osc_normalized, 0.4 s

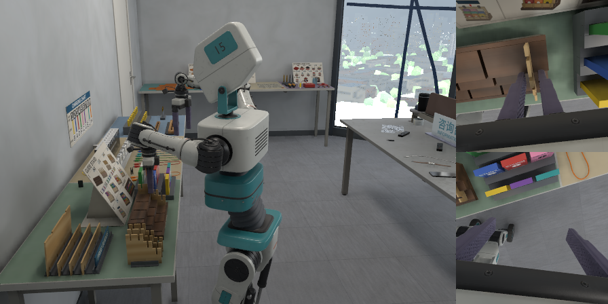R 450 -370 323, 0 0 -100, 0 -100 0, 128. L 481 -83 106, 0 0 -100, 42 -91 0, 22. Base. Camera -471 1466 864, 33 -89 -31, -94 -34 0

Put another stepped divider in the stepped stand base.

[0.000, 0.000, 0.000, 0.000, 0.000, 0.000, -1.00, -0.023, 0.051, 0.343, 0.000, 0.000, 0.000, 0.65, 0.000, 0.000, 0.000]
